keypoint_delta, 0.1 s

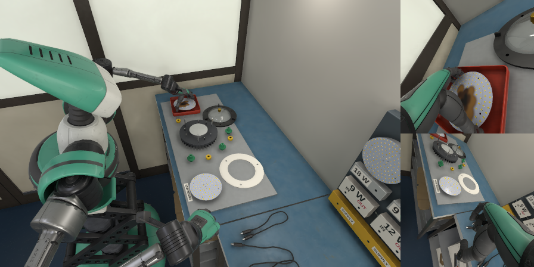R -15 648 291, 1 100 0, 50 -1 87, 29, tips 16 16 107, 16 78 107, 6 43 74, -10 40 66, -22 39 59. L -101 784 1123, 0 100 2, -61 1 -79, 96, tips 15 22 117, 21 -119 116, 4 -118 118, -13 -114 118, -28 -111 98. Base. Camera 1605, -1 67 74, 100 1 0

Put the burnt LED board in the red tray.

R500500500498500496502500504t500500501i500500500m500500500r500500500l500500500 L499503500t498497501i500505502m500503501r500504502l500500500 B500500500
